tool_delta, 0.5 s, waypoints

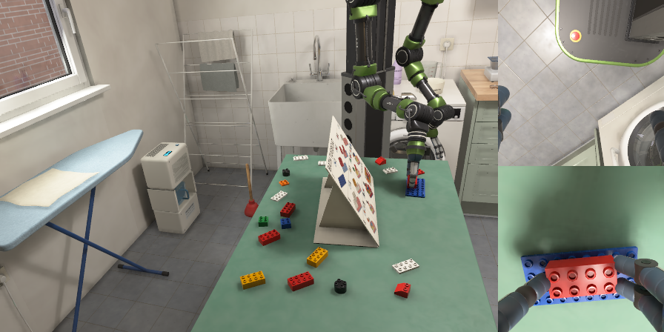R 521 708 1194, -1 100 2, 37 -2 93, 57, tips 0 -36 145, 12 38 147, -12 38 146. L 849 905 1792, 1 100 -3, -44 4 90, 126, tips 0 75 145, 12 -74 147, -12 -74 147. Base. Camera 1627, -5 44 89, 99 11 0

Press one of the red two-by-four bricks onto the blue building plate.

R502498502501499501485t500528492i500475495m500475495 L500501500i500500500m500500500 B500500500
